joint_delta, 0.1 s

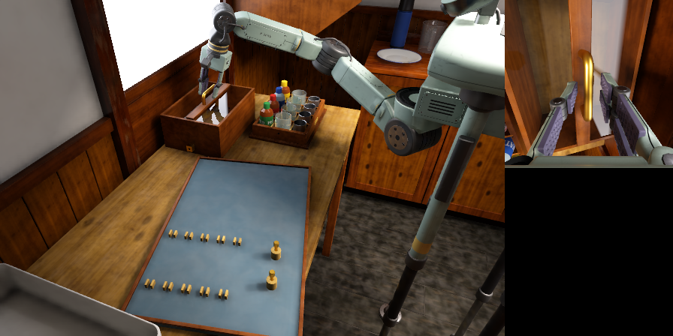R joints 29 107 -74 71 -87 97 -58, 865 95 160, 27 6 -96, 94 20 27, 32. Torso joints 585. Base. Camera 120 952 665, 45 -67 -59, -83 -55 -1

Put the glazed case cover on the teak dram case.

R500500500500500500500468 B500500500
